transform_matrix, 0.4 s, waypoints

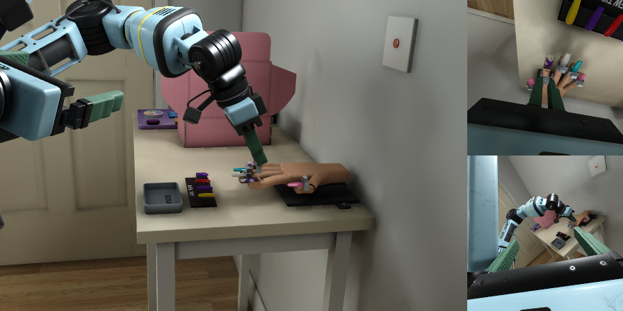R 387 -95 297, 37 93 -7, 88 -37 -29, 110. L 662 230 99, 42 3 -91, -8 100 0, 11. Camera 506 -648 399, 12 94 -32, 99 -11 4
right matrix: 0.292 0.883 0.368 0.387 -0.042 -0.373 0.927 -0.095 0.956 -0.286 -0.071 0.297; gripper: 0.110
left matrix: -0.903 -0.084 0.422 0.662 -0.077 0.996 0.032 0.230 -0.423 -0.003 -0.906 0.099; gripper: 0.011

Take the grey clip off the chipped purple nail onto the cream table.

right matrix: 0.292 0.883 0.368 0.387 -0.042 -0.373 0.927 -0.096 0.956 -0.286 -0.071 0.297
left matrix: -0.903 -0.084 0.421 0.621 -0.078 0.996 0.032 0.202 -0.422 -0.003 -0.906 0.083; gripper: 0.000
